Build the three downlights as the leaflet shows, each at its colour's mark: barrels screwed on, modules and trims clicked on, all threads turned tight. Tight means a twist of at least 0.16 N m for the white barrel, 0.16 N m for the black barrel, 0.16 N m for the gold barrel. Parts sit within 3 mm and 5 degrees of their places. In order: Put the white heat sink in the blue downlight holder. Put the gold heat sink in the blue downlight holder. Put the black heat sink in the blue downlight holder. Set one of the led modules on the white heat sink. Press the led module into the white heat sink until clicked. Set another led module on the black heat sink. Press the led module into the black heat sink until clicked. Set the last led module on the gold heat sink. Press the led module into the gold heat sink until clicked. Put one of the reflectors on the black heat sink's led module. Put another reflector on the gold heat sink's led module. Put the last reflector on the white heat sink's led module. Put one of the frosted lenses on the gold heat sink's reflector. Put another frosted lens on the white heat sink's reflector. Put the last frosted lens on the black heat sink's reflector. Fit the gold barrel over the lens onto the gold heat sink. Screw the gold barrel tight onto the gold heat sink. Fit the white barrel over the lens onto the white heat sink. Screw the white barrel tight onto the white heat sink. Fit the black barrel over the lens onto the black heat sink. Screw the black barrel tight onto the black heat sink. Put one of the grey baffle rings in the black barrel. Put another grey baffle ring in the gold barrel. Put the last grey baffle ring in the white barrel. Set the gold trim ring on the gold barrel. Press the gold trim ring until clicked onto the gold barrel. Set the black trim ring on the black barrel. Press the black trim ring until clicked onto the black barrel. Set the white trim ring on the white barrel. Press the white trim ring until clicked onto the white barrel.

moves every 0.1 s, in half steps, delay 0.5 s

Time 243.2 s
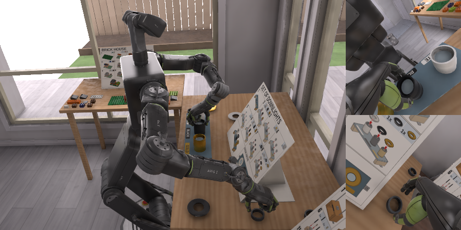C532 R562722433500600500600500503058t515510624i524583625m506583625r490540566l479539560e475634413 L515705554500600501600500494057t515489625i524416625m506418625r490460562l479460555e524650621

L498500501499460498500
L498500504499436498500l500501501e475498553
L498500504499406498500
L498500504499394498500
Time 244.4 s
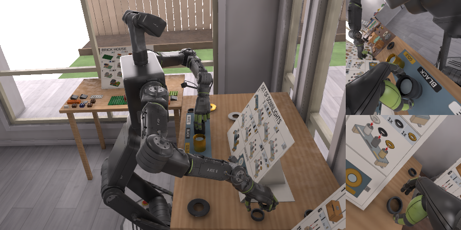C532 R562722433500600500600500503058t515510624i524583625m506583625r490540566l479539560e475634413 L516705554500600501506499600063t515492625i524414625m507414625r490460566l479461559e506653652

Li500501500m499500500
Lt501492499i499503500m499502499
L497498503500506500500t501482498i499508500m500505499r500500497l500500497
L497498503500530500500t501478497i499510499m500509498
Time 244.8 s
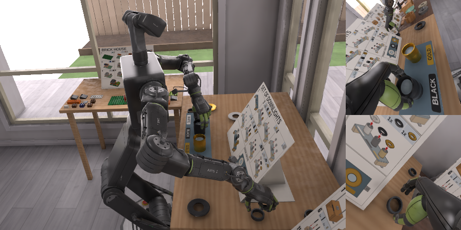C532 R562722433500600500600500503058t515510624i524583625m506583625r490540566l479539560e475635413 L516705554499600500452500588054t515488625i524419626m507420625r490460566l479461559e502663653

L497500503501554502500m500509498r500500497
L497498500501564502500t500480497i499513498m500511498r500500497l501499498
L494498500500562500500t497480497l501499498
L494498500498548501500r500500497l500499498
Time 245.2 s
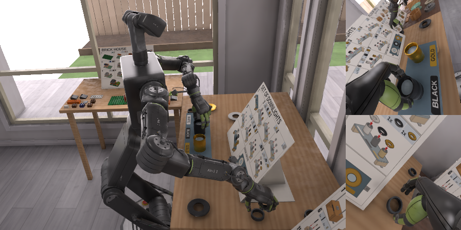C532 R562722433500600500600500503058t515510624i524583625m506583625r490540566l479539560e475635413 L516705554500600500452500588052t515488624i523420625m506421625r491460565l479461559e502663653

L494498502498534501500t495480497m501509498r500500497l500500498
L494498502502486499500
Lt492479496i501513498r499499498l500499498
hold
